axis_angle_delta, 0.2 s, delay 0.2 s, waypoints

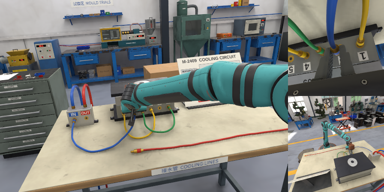R 853 289 922, 73 -12 -67, 16 99 -1, 14. Camera -12 447 1344, 91 -22 -36, -27 -96 -7

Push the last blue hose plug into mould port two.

position: 2.2 0.0 -1.8; rotation: 0.12 -0.01 0.99 3.5; gripper: 0.0
